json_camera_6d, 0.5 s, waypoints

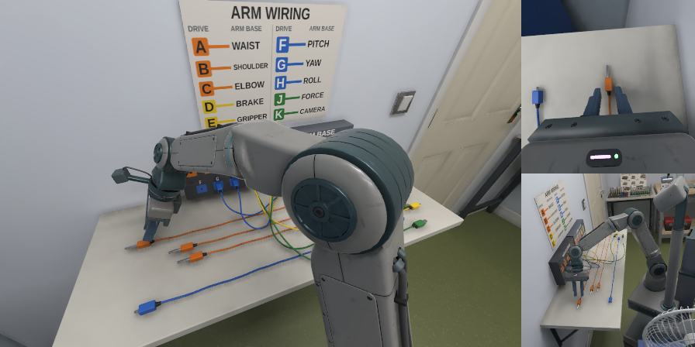R -279 144 512, -46 81 36, -36 -54 76, 26. Base. Head 6 36. Camera 463, 0 -81 -58
{"arm": {"position": [-0.279, 0.144, 0.512], "rotation": [-0.811, -0.217, -0.544, -0.364, -0.541, 0.758], "gripper": 0.026}, "base": [0.000, 0.000, 0.000], "head": [0.107, 0.622]}

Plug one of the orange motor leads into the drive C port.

{"arm": {"position": [-0.292, 0.161, 0.520], "rotation": [-0.819, -0.236, -0.523, -0.337, -0.540, 0.771], "gripper": 0.026}, "base": [0.000, 0.000, 0.000], "head": [0.106, 0.622]}
